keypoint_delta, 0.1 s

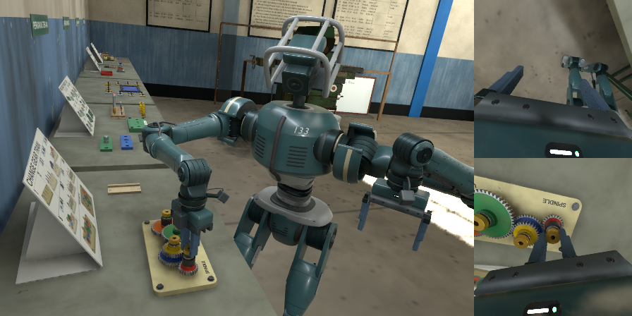R -70 520 727, -1 100 -1, 70 0 -72, 25. L 391 399 675, 1 100 1, -83 0 56, 110. Base. Camera 607, 3 34 94, 100 -10 0

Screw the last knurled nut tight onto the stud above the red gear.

R500500500508500495492500507 L500500500 B500500500
